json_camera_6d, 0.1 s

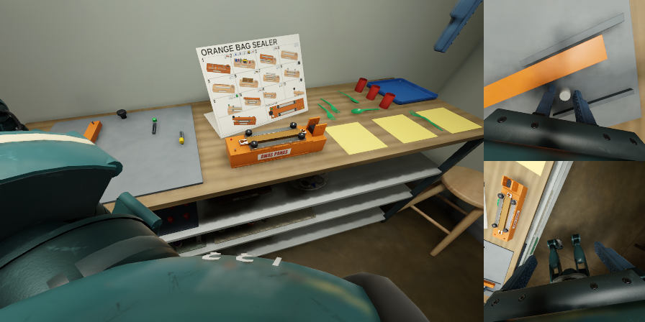R 270 -108 173, 0 70 72, 82 41 -39, 110. L -548 37 533, 0 69 72, -36 67 -65, 35. Base. Head 34 46. Camera 433, 0 -70 -72
{"right": {"position": [0.270, -0.108, 0.173], "rotation": [0.566, -0.591, 0.575, 0.825, 0.406, -0.394], "gripper": 0.110}, "left": {"position": [-0.548, 0.037, 0.533], "rotation": [0.935, 0.255, -0.248, -0.355, 0.674, -0.648], "gripper": 0.035}, "base": [0.000, 0.000, 0.000], "head": [0.601, 0.800]}

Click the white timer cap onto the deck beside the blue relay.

{"right": {"position": [0.270, -0.108, 0.173], "rotation": [0.566, -0.591, 0.575, 0.825, 0.406, -0.394], "gripper": 0.110}, "left": {"position": [-0.548, 0.037, 0.533], "rotation": [0.935, 0.255, -0.247, -0.355, 0.674, -0.647], "gripper": 0.000}, "base": [0.000, 0.000, 0.000], "head": [0.600, 0.799]}
